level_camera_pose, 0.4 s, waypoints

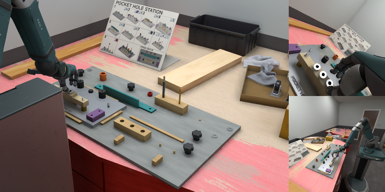R -282 660 1205, 2 97 25, 34 -25 91, 31, tips 15 24 124, 24 70 125, 7 70 125. Base. Camera 779, 1 50 87, 100 -1 0
R430665551502597525534475591031t500500500i500500500m500500500 B500500500

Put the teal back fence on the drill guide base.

R449662559499598517548485587015t501506500i500497501m500498500
